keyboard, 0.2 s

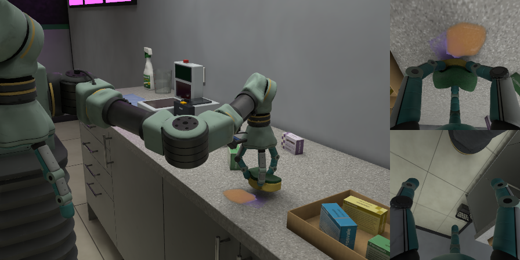R -253 265 508, 0 100 0, 86 0 51, 142, tips 0 -82 147, 71 41 147, -71 41 147. L 175 426 929, 5 100 -1, -87 5 48, 49, tips 0 32 146, 27 -14 146, -31 -18 147. Camera 1391, 0 30 95, 100 0 0

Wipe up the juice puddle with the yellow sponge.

L> a3 f2 x15
